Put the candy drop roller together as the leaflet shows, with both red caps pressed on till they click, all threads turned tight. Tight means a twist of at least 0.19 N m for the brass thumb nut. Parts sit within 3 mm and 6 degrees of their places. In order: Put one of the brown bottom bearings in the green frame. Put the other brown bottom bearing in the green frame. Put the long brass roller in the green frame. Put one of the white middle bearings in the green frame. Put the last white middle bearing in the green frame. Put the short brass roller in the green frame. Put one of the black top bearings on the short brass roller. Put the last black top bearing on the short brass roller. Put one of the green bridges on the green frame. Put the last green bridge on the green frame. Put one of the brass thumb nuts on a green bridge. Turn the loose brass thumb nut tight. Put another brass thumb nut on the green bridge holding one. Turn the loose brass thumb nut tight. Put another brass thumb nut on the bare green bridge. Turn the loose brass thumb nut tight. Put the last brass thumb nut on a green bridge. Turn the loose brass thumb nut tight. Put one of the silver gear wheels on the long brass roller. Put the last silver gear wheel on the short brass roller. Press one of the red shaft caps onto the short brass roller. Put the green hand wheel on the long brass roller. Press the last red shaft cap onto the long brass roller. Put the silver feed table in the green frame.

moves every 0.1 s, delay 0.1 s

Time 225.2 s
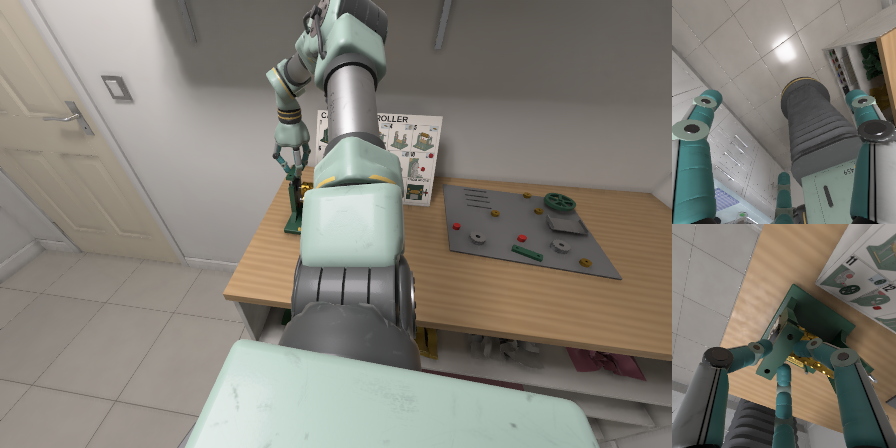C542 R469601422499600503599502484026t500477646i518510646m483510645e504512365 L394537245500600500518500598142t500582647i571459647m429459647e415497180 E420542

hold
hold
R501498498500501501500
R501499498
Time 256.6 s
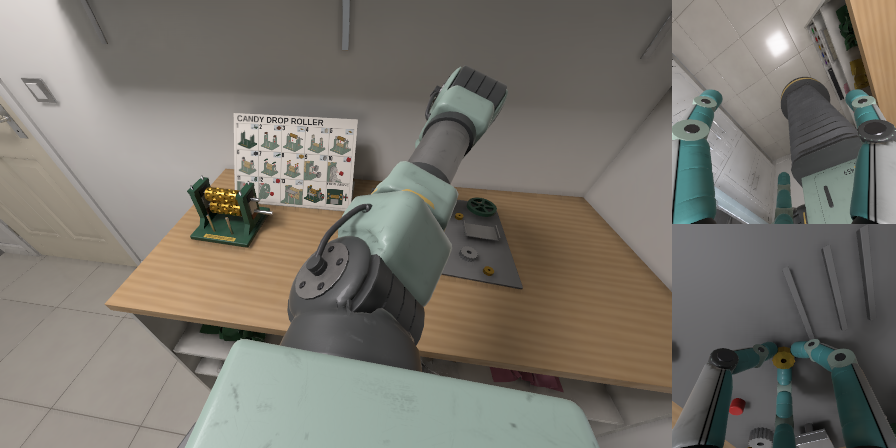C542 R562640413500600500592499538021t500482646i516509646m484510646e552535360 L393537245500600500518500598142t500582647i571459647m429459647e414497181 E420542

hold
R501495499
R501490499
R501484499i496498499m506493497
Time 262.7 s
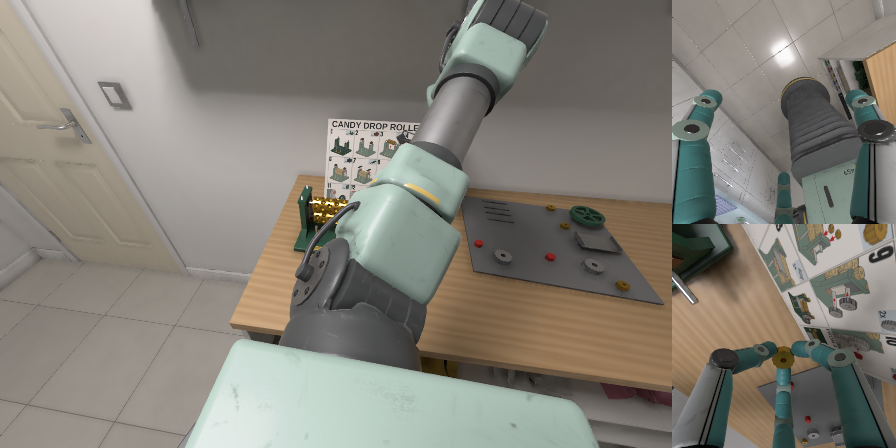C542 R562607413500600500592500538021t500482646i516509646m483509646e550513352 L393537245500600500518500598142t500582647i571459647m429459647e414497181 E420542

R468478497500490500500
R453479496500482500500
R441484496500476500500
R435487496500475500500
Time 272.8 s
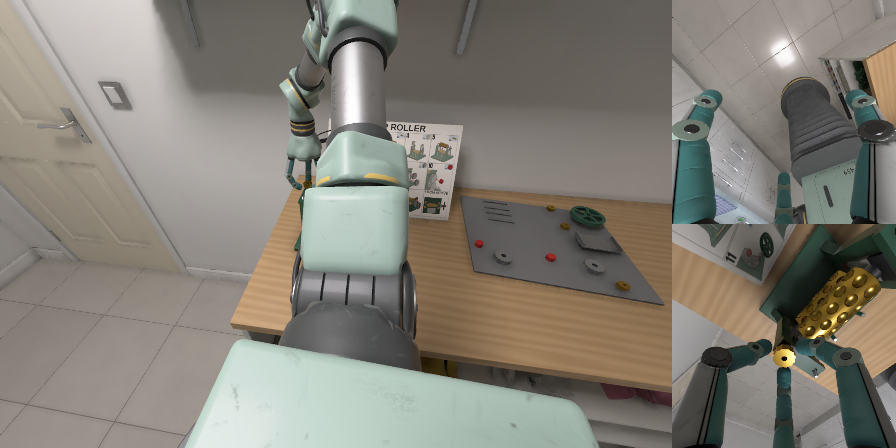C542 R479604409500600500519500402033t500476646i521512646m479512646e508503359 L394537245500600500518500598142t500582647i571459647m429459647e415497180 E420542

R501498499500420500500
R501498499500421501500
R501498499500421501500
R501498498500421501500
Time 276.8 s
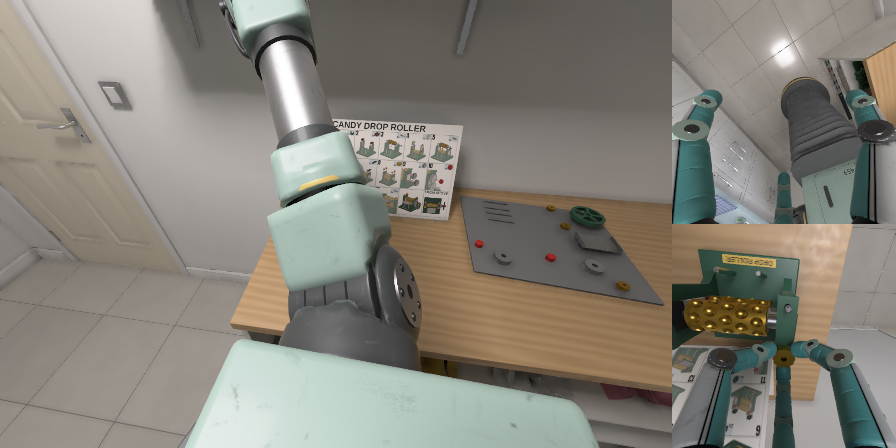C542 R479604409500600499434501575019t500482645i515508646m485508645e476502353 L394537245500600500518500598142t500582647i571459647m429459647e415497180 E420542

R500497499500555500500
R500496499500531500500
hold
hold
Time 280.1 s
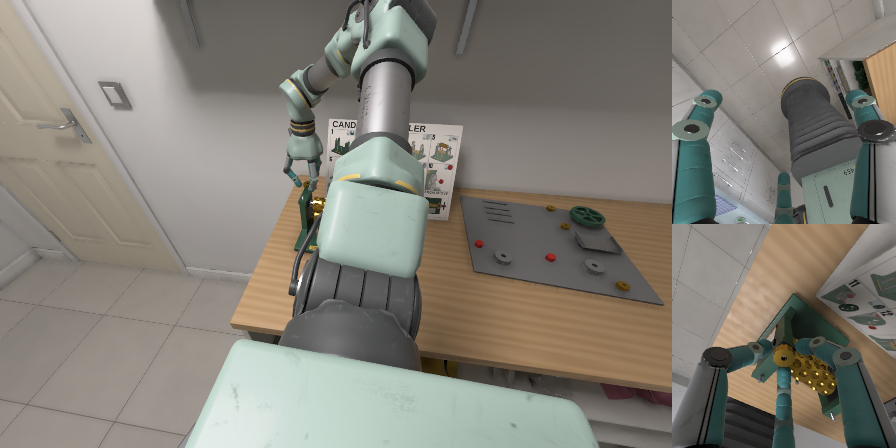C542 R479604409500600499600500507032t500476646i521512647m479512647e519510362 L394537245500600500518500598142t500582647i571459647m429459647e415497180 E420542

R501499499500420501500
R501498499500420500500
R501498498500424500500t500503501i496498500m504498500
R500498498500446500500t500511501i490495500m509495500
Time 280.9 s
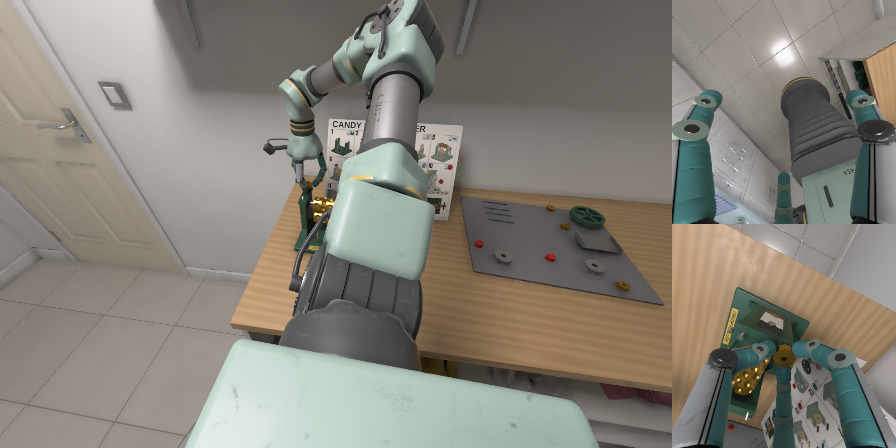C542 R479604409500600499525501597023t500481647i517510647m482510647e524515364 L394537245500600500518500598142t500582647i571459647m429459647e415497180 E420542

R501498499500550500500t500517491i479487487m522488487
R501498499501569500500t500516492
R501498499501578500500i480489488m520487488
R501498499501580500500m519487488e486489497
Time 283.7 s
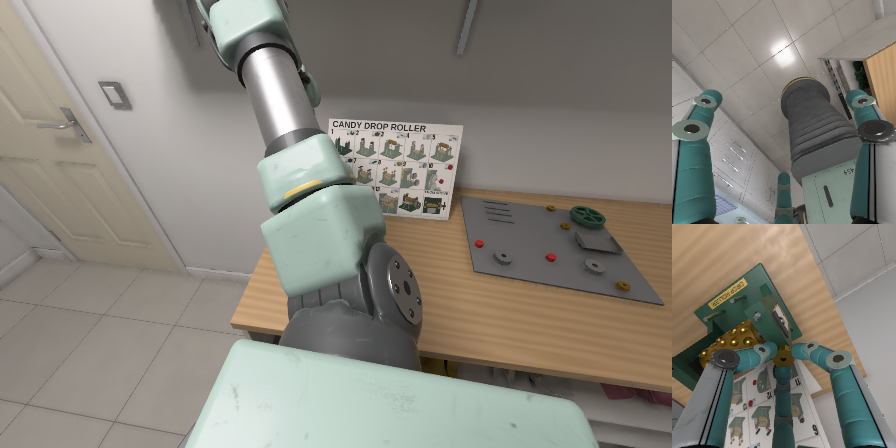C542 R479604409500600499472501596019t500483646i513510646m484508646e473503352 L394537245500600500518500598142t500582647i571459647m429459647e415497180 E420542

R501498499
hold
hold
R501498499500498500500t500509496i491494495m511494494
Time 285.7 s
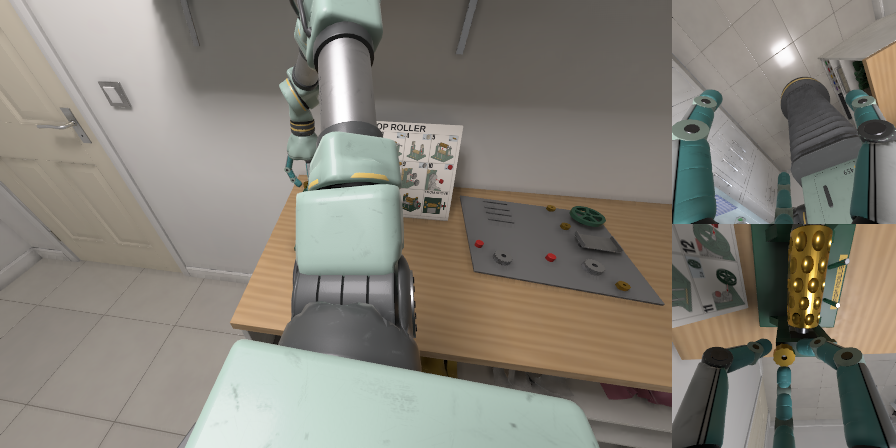C542 R479604409500600499445500417033t500476647i521513646m479512647e501501358 L394537245500600500518500598142t500582647i571459647m429459647e415497180 E420542

R501498498500420501500
R501498499500420501500
R501498499500420501500
R501499499500420500500
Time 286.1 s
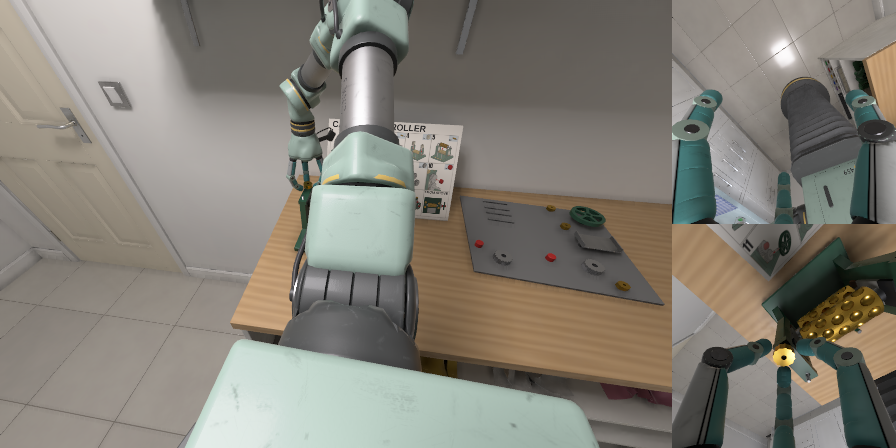C542 R479604409500600499530500405033t500476647i521513646m479512647e511504360 L394537245500600500518500598142t500582647i571459647m429459647e415497180 E420542

R501498499500420500500
R501499498500421500500
R501498499500421501500
R501499498500420501500
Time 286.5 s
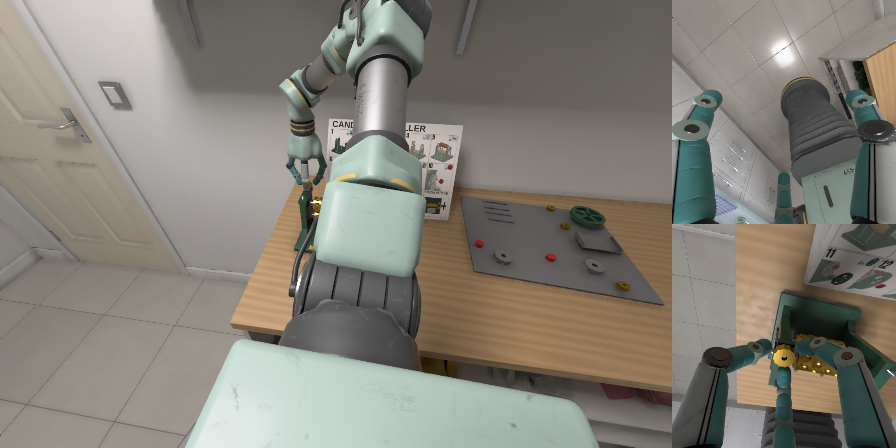C542 R479604409500600499593500463033t500476647i521513646m479512647e517508362 L394537245500600500518500598142t500582647i571459647m429459647e415497180 E420542

R501498499500420501500
R501499498500420500500
R501498499500420500500
R501498499500420501500
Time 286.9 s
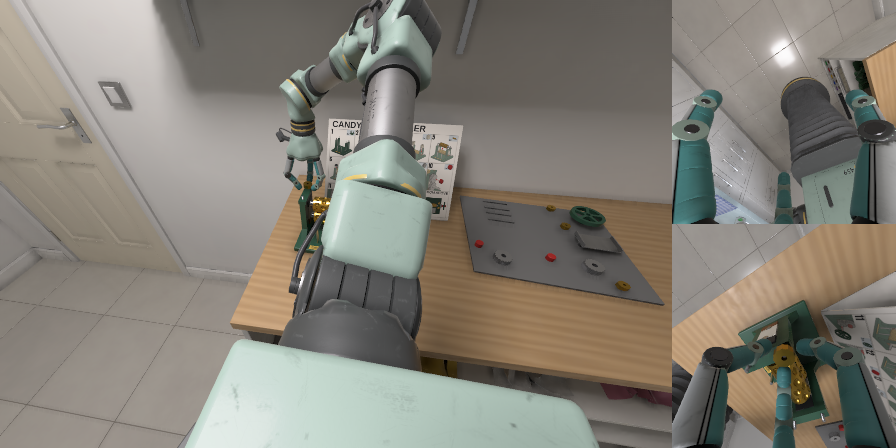C542 R479604409500600499587501549033t500476647i521513646m479512647e522512363 L394537245500600500518500598142t500582647i571459647m429459647e415497180 E420542

R501498499500424501500t500505500i497498501m504498500
R501498498500445501500t500511500i491494501m510494500
Ri490494500
R501499498500491500500t500505498i494497497m506496497
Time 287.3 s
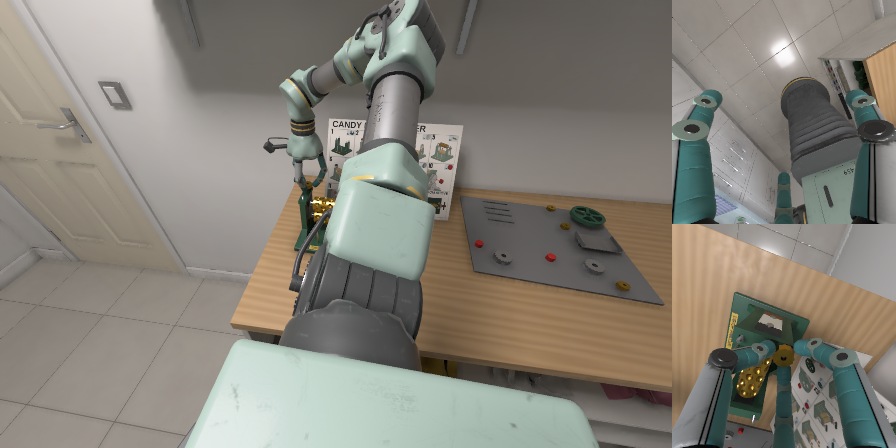C542 R479604409500600499529501596022t500481647i517510647m483510647e525515364 L394537245500600500518500598142t500582647i571459647m429459647e415497180 E420542

R501499499500504500500t500509494i490494493m512493492
R501500499500527500500t500515491i483490488m520489486
R501498499500550500500i483490489m520488487
R501497499501569499500m519488488
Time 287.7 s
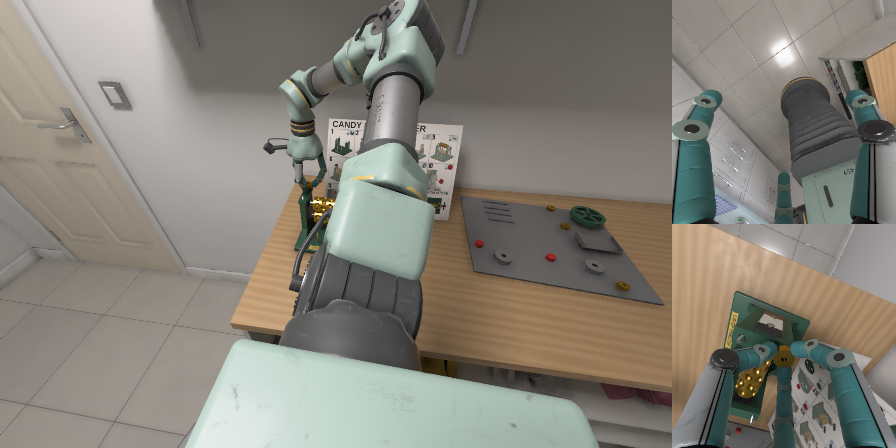C542 R479604409500600498538502593019t500483646i516507646m485510646e525515364 L394537245500600500518500598142t500582647i571459647m429459647e415497180 E420542

R501497499501577499500t500509495i488496494m512491493
R501497499501580499500t500511495i486496493m514489492e486489497
R501497498500580500500t500513494i484495492m515488491
R501497498500580500500t500514493i482493490m518487488
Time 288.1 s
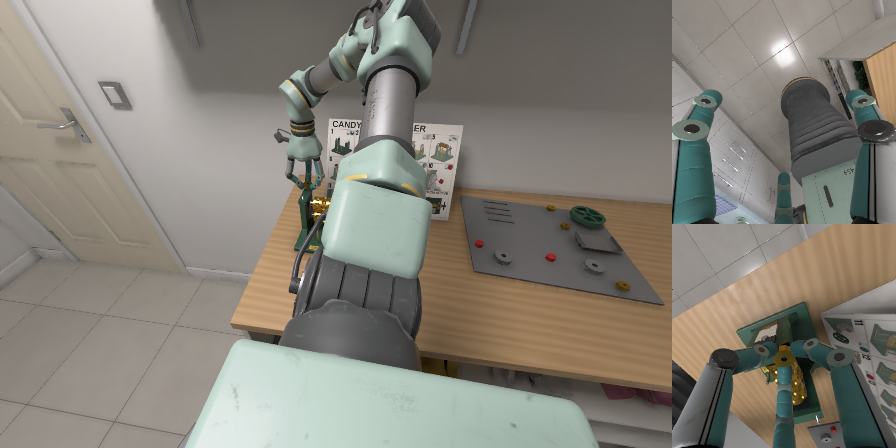C542 R479604409500600499594500534019t500483646i516508646m485510646e522512363 L394537245500600500518500598142t500582647i571459647m429459647e415497180 E420542

R501497498500580500500
R501497498500581500500
R501497498501581499500i482493490
R501497498500580499500
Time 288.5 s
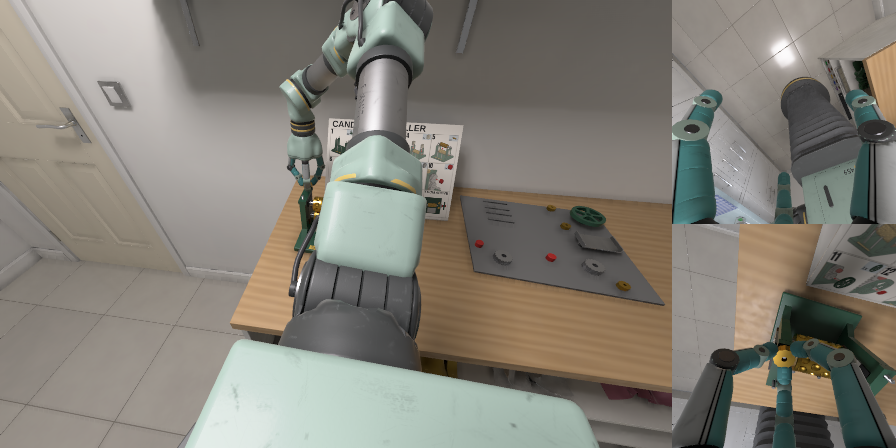C542 R479604409499600499586500448019t500483646i516508646m485510646e518508362 L394537245500600500518500598142t500582647i571459647m429459647e415497180 E420542

R501497498500580499500
R501497498500580500500e473489496
R501497498501580500500
R500497498501580500500i482494490m517486488
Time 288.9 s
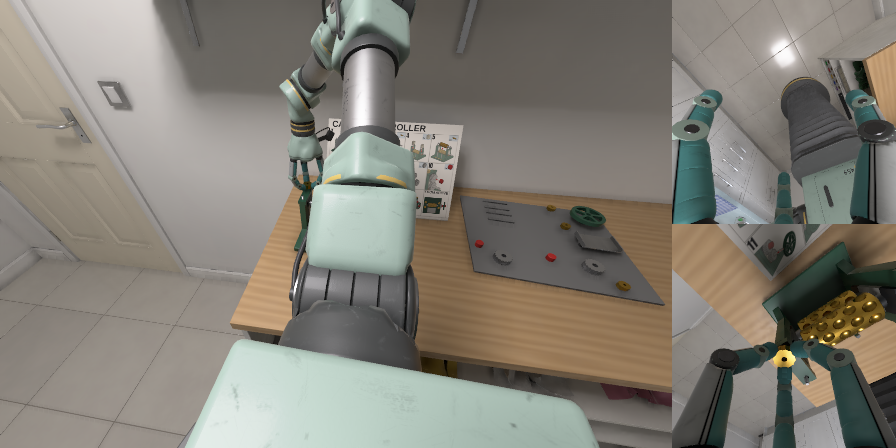C542 R479604409500600499514499401019t500483646i516508646m485509646e511505360 L394537245500600500518500598142t500582647i571459647m429459647e415497180 E420542

R500497498500580499500
R500497498500580500500
R500497499500580500500
R500497499500580500500
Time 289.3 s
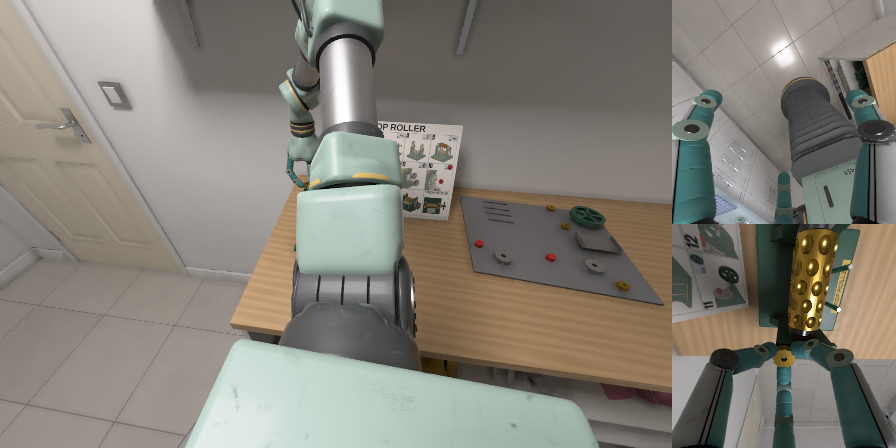C542 R479604409500600499432500427019t500483646i515508645m485509646e502501358 L394537245500600500518500598142t500582647i571459647m429459647e415497180 E420542

R500497499500580500500
R500497499500580500500
R500497499500580500500
R500497499500580500500
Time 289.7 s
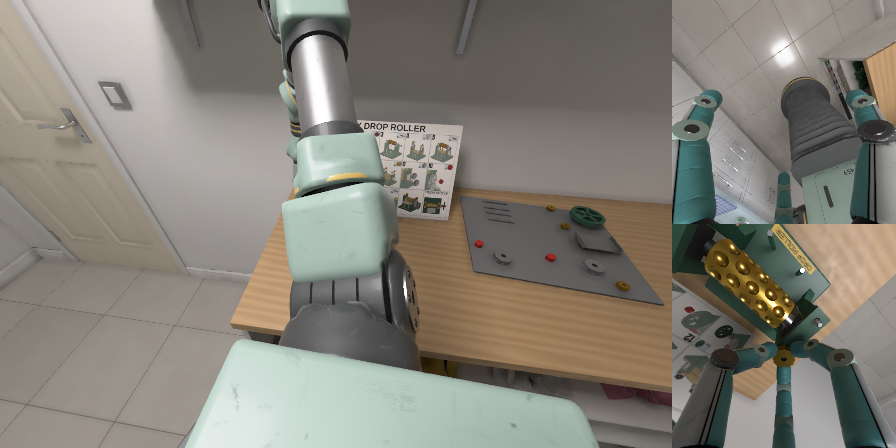C542 R479605409500600499400500507019t500483646i515508645m485509646e491500356 L394537245500600500518500598142t500582647i571459647m429459647e415497180 E420542

R500497499500580500500i482495491
R500497499500580499500
R500497499500575500500
R500497499500555500500
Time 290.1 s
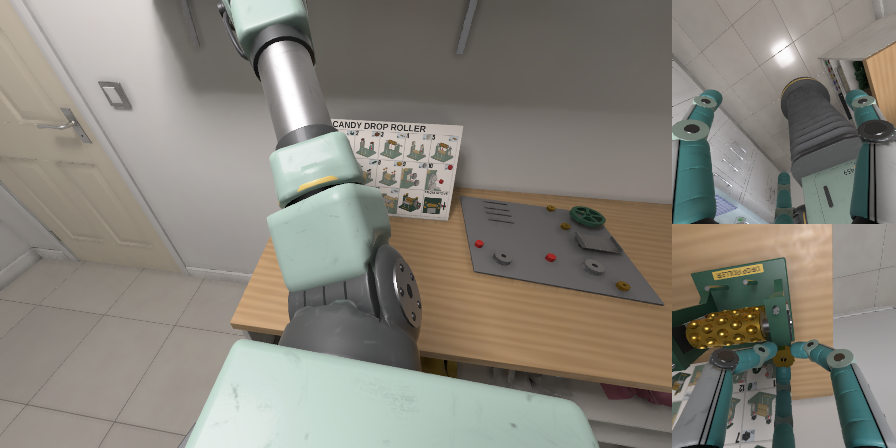C542 R479605409500600499443501582019t500483646i515508645m484508646e479501354 L394537245500600500518500598142t500582647i571459647m429459647e415497180 E420542

hold
R501497499t500515493i484494492m519487488
hold
hold
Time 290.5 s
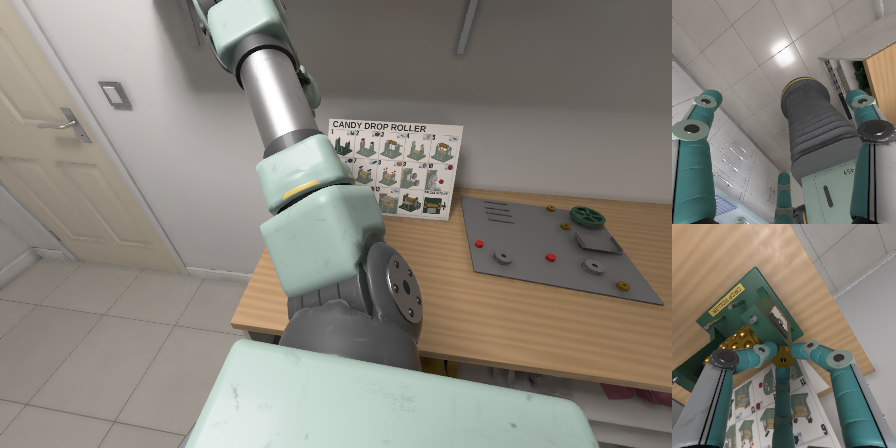C542 R479605409500600499477501597019t500483646i514509645m483508646e472504352 L394537245500600500518500598142t500582647i571459647m429459647e415497180 E420542

hold
Rt500508497i492497496m510494495
R501497499500498500500t500500499i500499500m501500500
Rt500499500i501501500m499501500
R501498499500493500500t500498500i502502500m498501500
R502498499500473500500t500497500i503502500m497502500
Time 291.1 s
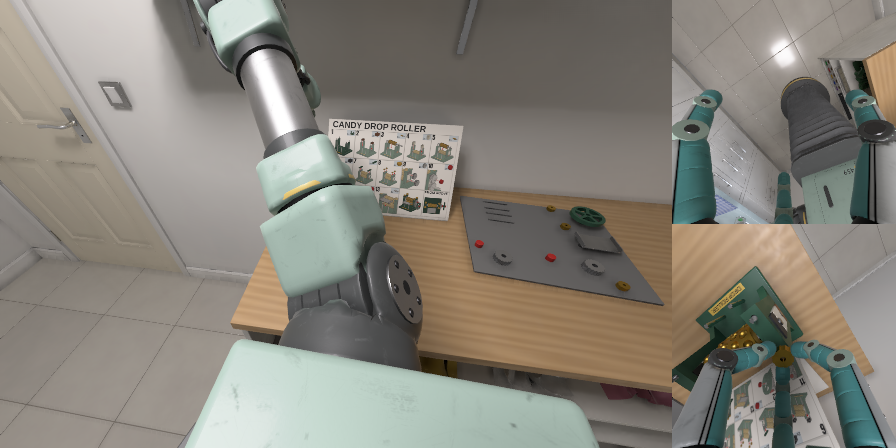C542 R479604409500600499475501597022t500481646i515509646m482509647e472504353 L394537245500600500518500598142t500582647i571459647m429459647e415497180 E420542

R502498499501450500500i503502500
R501498498500431501500m498501500
R501499498500423501500t500499500i502501500
R501499498500421501500t500498500i502501500m500501500
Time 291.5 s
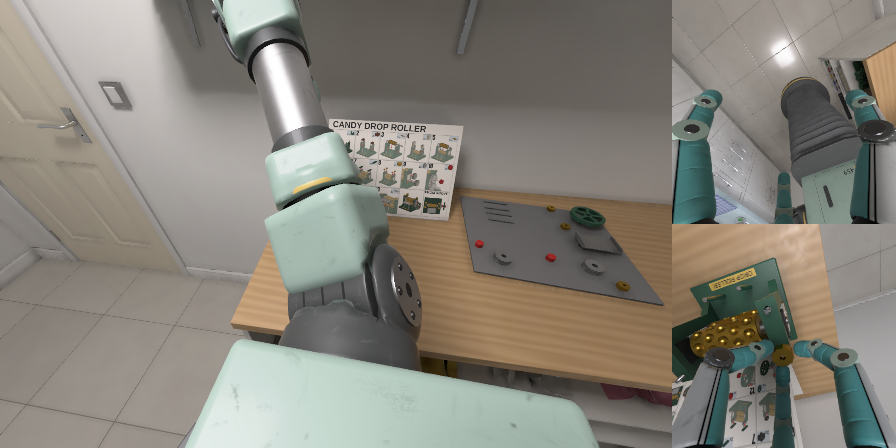C542 R479604409500600499438501578029t500478646i518511646m479510647e478502353 L394537245500600500518500598142t500582647i571459647m429459647e415497180 E420542

R501498499500420500500
R501498499501420500500i502500501m500502500
R500498498500420500500
R501498498500421501500
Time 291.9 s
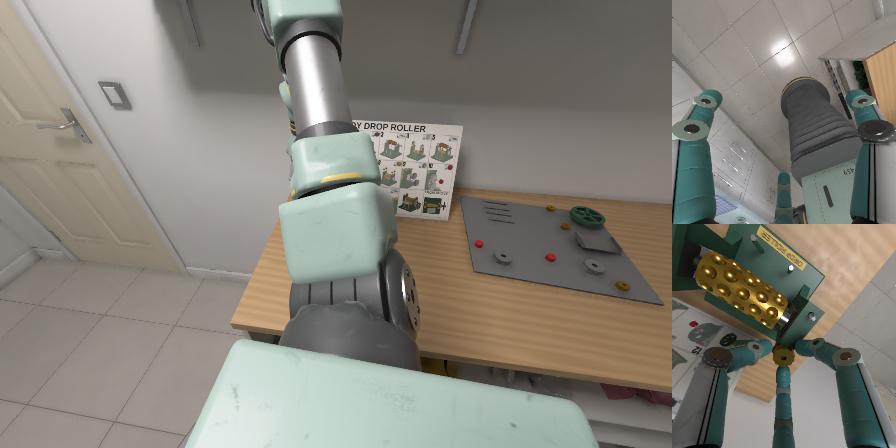C542 R479604409500600499400500501031t500476646i520512646m479511647e490500356 L394537245500600500518500598142t500582647i571459647m429459647e415497180 E420542

R501499498500421501500
R501498499500421501500
R501499499501420500500
R501498499500420500500
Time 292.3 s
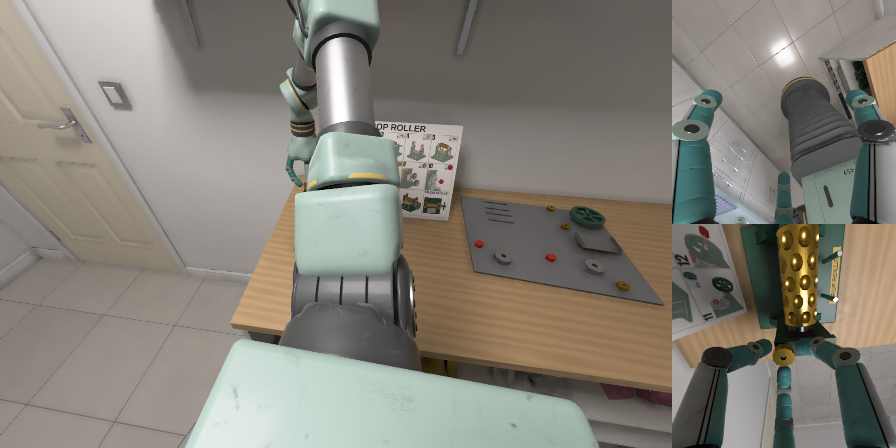C542 R479604409500600499436499423033t500476646i521512647m479512647e502501358 L394537245500600500518500598142t500582647i571459647m429459647e415497180 E420542

R501498499501420500500
R501498498500421500500
R501498498500421501500
R501499498500420501500
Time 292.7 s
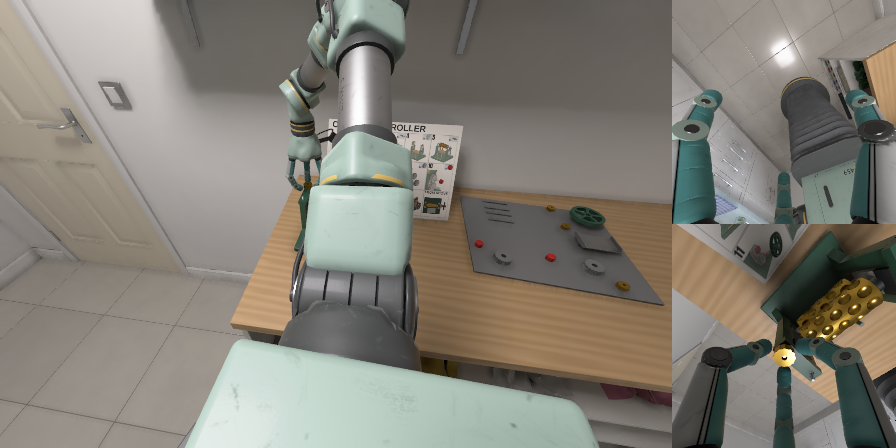C542 R479604409500600500530500405033t500476646i521512647m479512647e513505361 L394537245500600500518500598142t500582647i571459647m429459647e415497180 E420542

R501499499500420501500
R501499499500420500500
R501498499500420500500
R501498499500420500500
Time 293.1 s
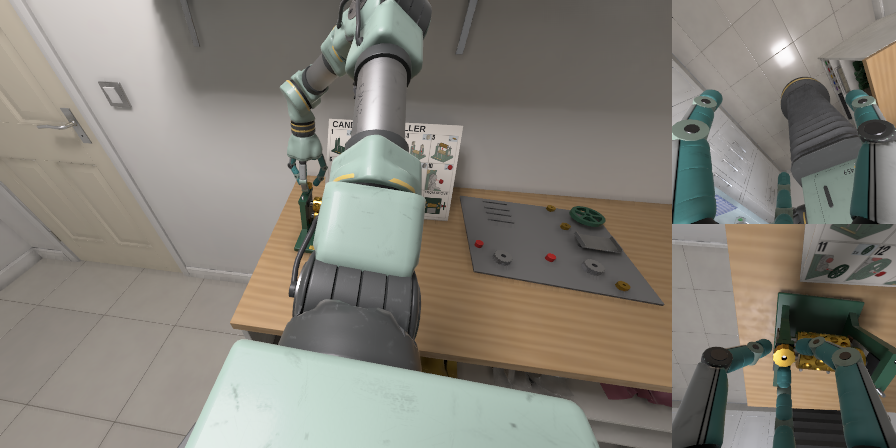C542 R479604409500600499588500453033t500476646i521512647m479512647e518509362 L394537245500600500518500598142t500582647i571459647m429459647e415497180 E420542

R501498499500420501500
R501499498500420501500
R501498498500420501500
R501499498500420501500
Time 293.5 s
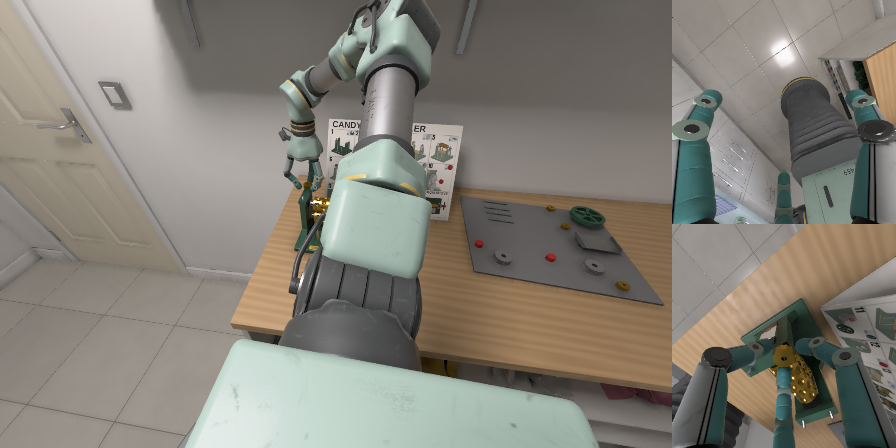C542 R479604409500600499592501539033t500476646i521512647m479512647e522512363 L394537245500600500518500598142t500582647i571459647m429459647e415497180 E420542

R501499498500424500500t500504500i496498500m503498500
R501499499500446500500t500511500i490495500m510494500
R501498499t500506498i491495496m508495497
Rt500502500i497499500m502499500
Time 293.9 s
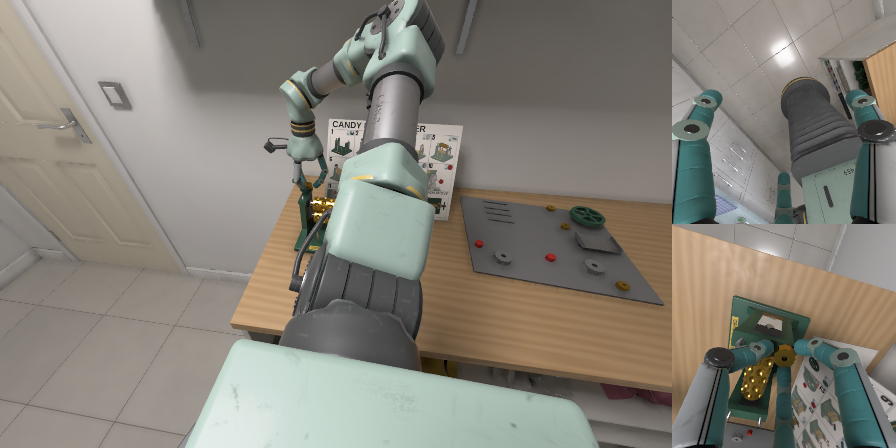C542 R479604409500600499533501594025t500480646i518510647m482511647e525515364 L394537245500600500518500598142t500582647i571459647m429459647e415497180 E420542

Rt500508497i490494495m510495495
Rt500517492i479487488m522489488
Rt500525485i470482477m531483477
Ri470482477
Rm530485478
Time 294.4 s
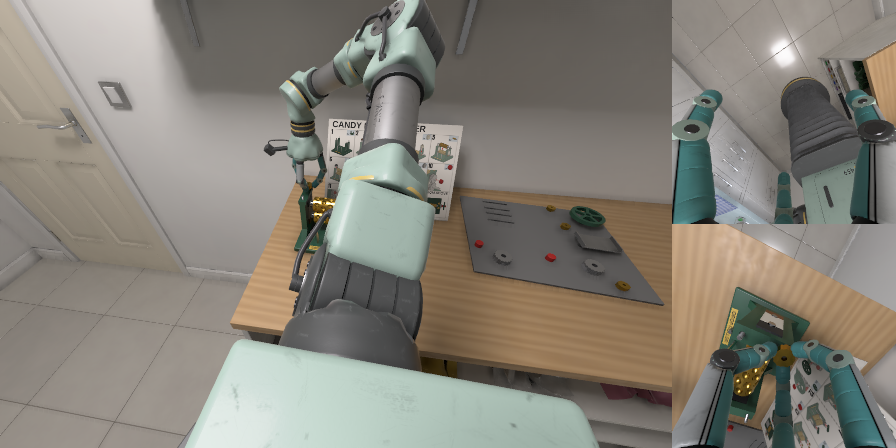C542 R479605409500600499525501597018t500483646i515509646m485507646e525515364 L394537245500600500518500598142t500582647i571459647m429459647e415497180 E420542

Rm530486479
R500497499501501500500t500523487i471481477
R500497499501513500500
R500497499500532500500
R500497499500550500500
R501497499500560500500
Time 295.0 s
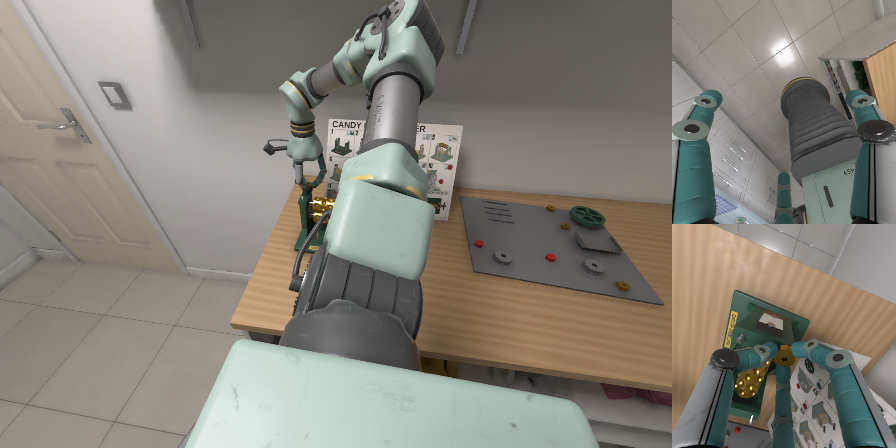C542 R479605409500600499536501593018t500484646i515509646m485508646e524515364 L394537245500600500518500598142t500582647i571459647m429459647e415497180 E420542

R501497499501564500500
R501497499501565500500
R501497499500565500500
R501497499500565500500
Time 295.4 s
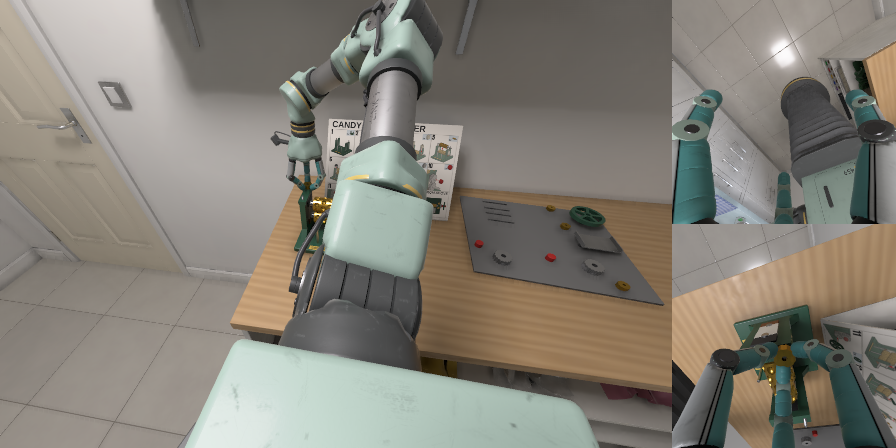C542 R479605409500600499587501550018t500484646i515509646m485508646e523513363 L394537245500600500518500598142t500582647i571459647m429459647e415497180 E420542

R501497499500562500500
R501497499500557500500m530487479
R501497499500551500500
R501497499500548500500
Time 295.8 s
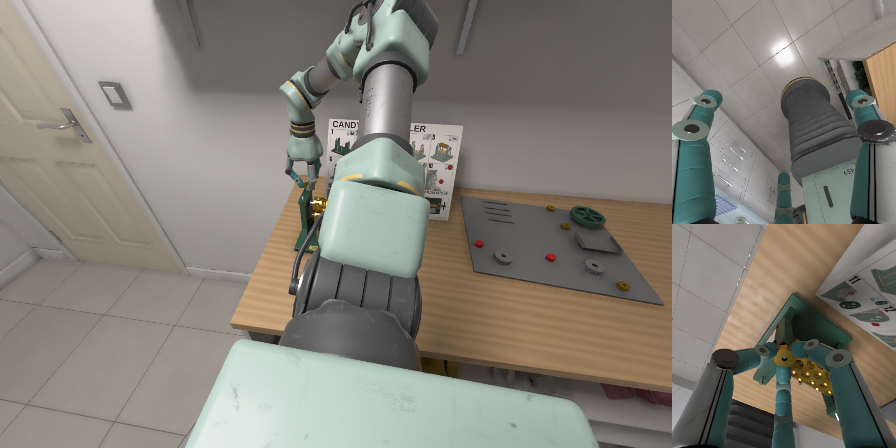C542 R479605409499600499599500483018t500484646i515509646m485508646e520510362 L394537245500600500518500598142t500582647i571459647m429459647e415497180 E420542

R501497499500546499500e485493498
R501497499500546499500t500520488i472483480m527487482
R501497499500546499500t500519490i473484482m525488484
R502497499500546500500t500521488i472484480m526486482
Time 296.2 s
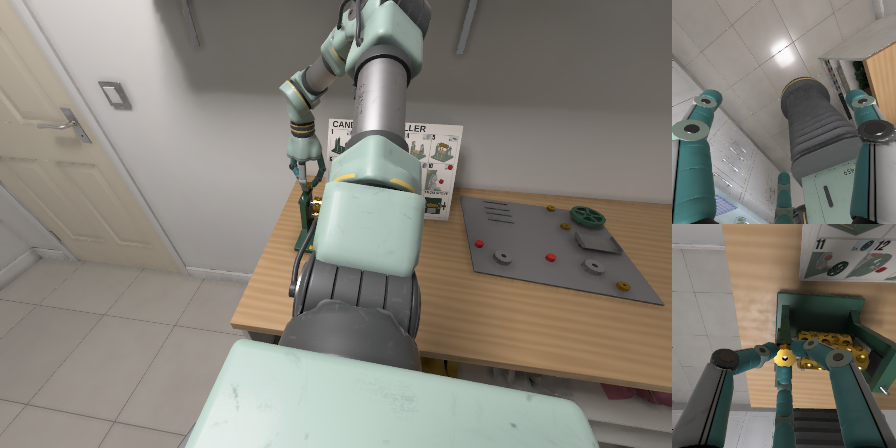C542 R479605409500600499577500436018t500484645i516508646m486509646e517508362 L394537245500600500518500598142t500582647i571459647m429459647e415497180 E420542

R502497499500546500500t500519490i472484481m524487484
R502497499501545500500t500516492i476487485m520489488
R502497499500545500500t500518490i473485482m523488485
R502497498500545500500t500521488i470484479m526486482
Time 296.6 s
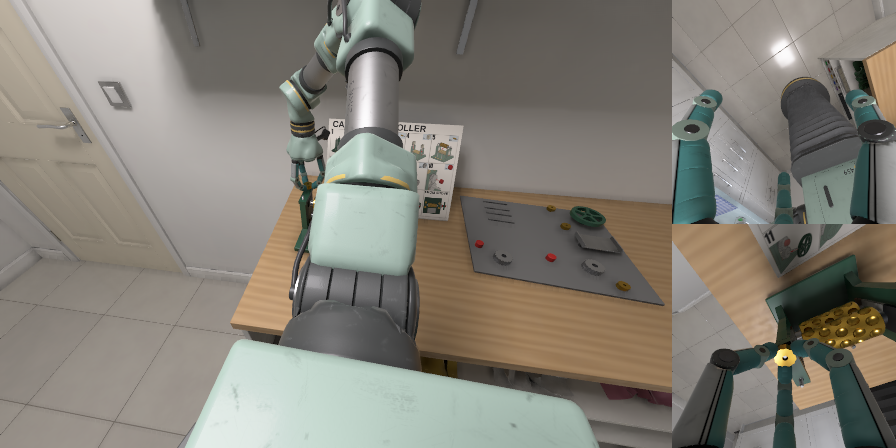C542 R479604409500600500530500405018t500483646i516508647m486509646e512505360 L394537245500600500518500598142t500582647i571459647m429459647e415497180 E420542

R502497498500546500500t500523487i468483476m528484480
R502497498500546500500
R502497498500546499500
R502497498500546500500
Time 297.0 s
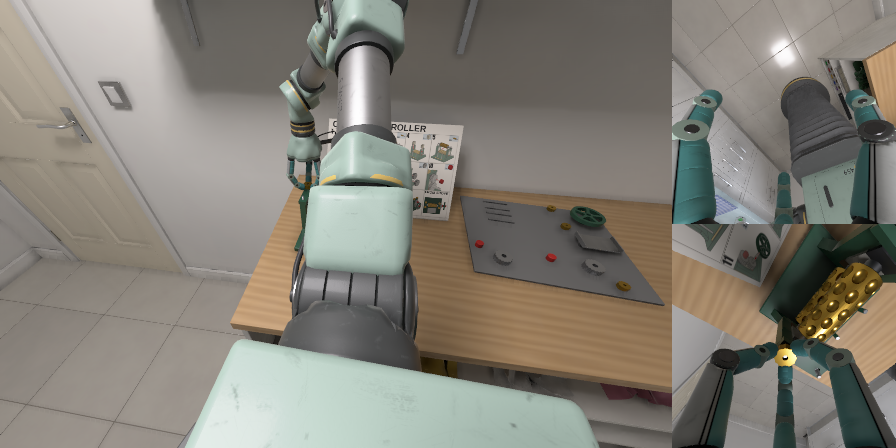C542 R479605409500600500486500401018t500484646i517507647m487510646e509503359 L394537245500600500518500598142t500582647i571459647m429459647e415497180 E420542

R502497498500546500500
R502497497500546500500i465487476m524481480
R501497497500546500500
R500497498500546500500t501522487i466493478m522476480
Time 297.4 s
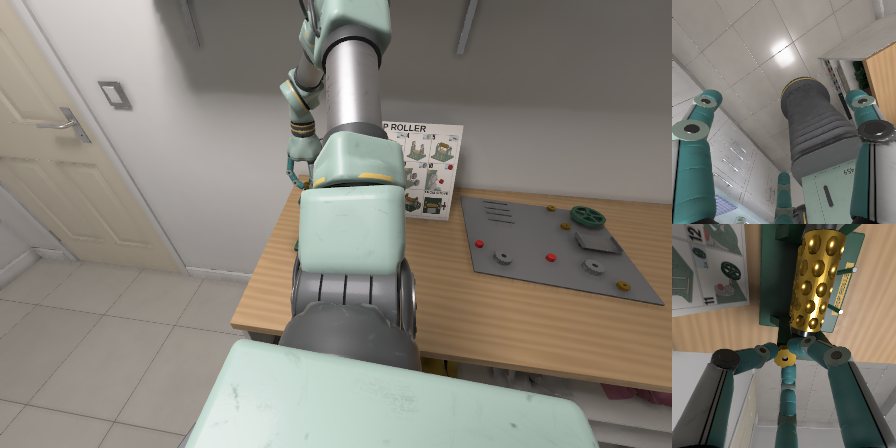C542 R479605409500600499439500421018t500484645i517502646m490514646e504502358 L394537245500600500518500598142t500582647i571459647m429459647e415497180 E420542

R500497498500546500500t501517491i471499485m515476486
R499496498500546500500t501518490i470501484m514473485
R499496498500546500500t501520488i467500481m516471482
R499496498500546500500t501523486i464499478m518469479
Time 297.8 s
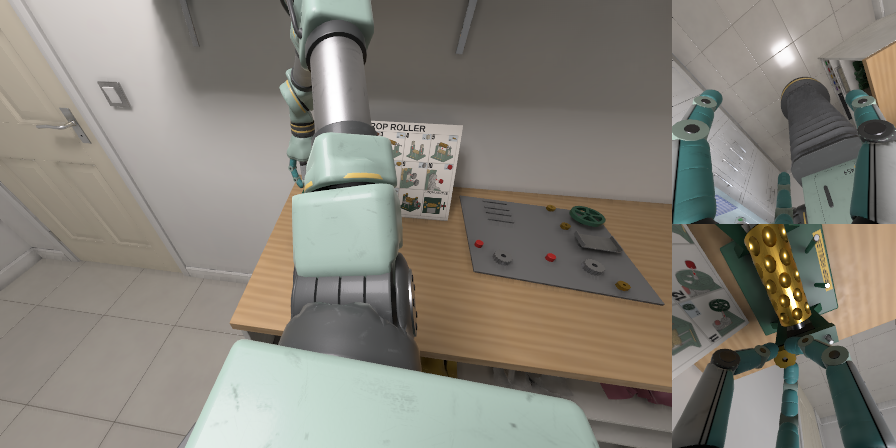C542 R479605409500600499408500460018t500484645i517500645m491516645e497500357 L394537245500600500518500598142t500582647i571459647m429459647e415497180 E420542

R499496499500541500500t501523486i463501478m517467479
R501498499500491500500t501522487i463502478m517466479
Rt501523486i464504479m516464478
Rt501522486i468507482m517463477
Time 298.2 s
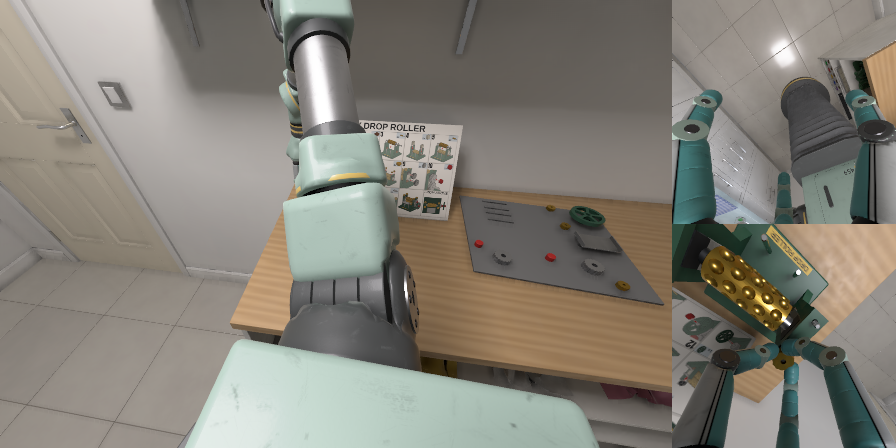C542 R479605408501600499400501500016t500485645i513498644m490516645e492500356 L394537245500600500518500598142t500582647i571459647m429459647e415497181 E420542

Rt501523487i469507483
R500498504t501522487m522464476
R500498504501500500500t501522487i470507483
R499498504501503500500t501522487m522463475
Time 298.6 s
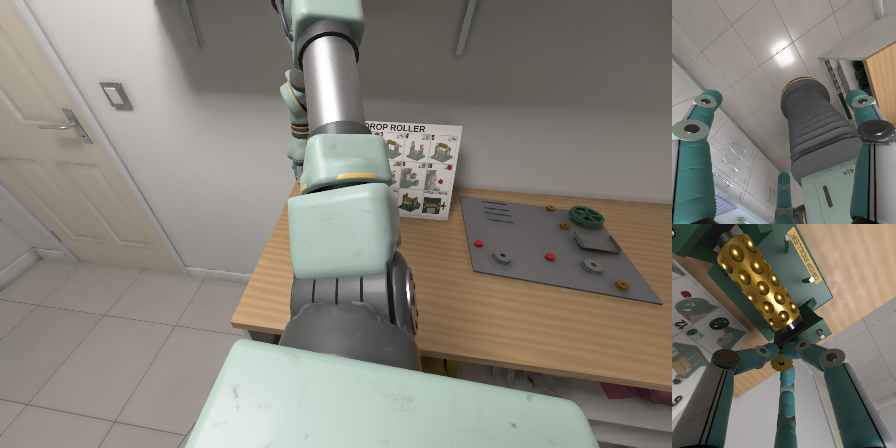C542 R479605408500600499403500477015t500485645i511501644m485514646e495500358 L394537246500600500518500598142t500582647i571459647m429459647e415497182 E420542

R500498504501506500500t501522487i470508484
R500498505501508500500t501522487
R500498505501509499500t501522487
R500498505501509499500t501522487
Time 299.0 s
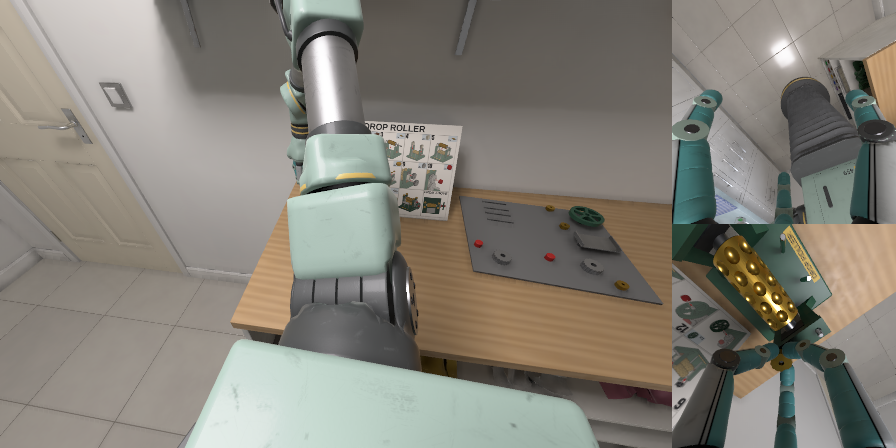C542 R479605408500600499402500483015t500485645i511501644m485514646e495500358 L394537246500600500518500598142t500582647i571459647m429459647e415497182 E420542

R500498505501508499500t501522487i471508484
R501499500500498500500t501522487
Rt501522487
hold
